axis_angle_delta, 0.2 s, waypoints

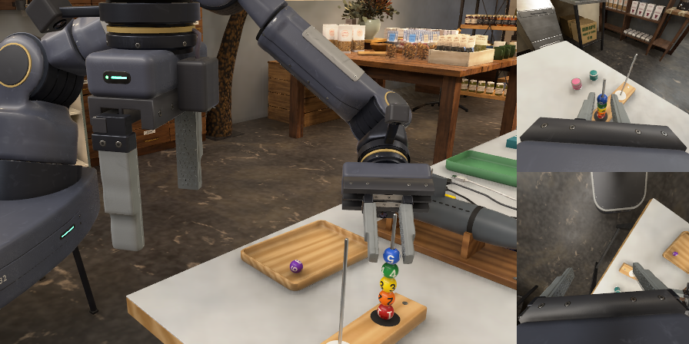R 444 -179 240, 0 0 -100, 0 100 0, 110. L 634 29 110, 10 -85 -51, -99 -11 -2, 29. Camera 605 -528 396, -22 92 -33, 97 23 0

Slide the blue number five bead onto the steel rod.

right position: 0.0 0.0 0.0
left position: 0.0 0.0 -0.2; rotation: 0.83 -0.55 0.07 0.1; gripper: 3.4
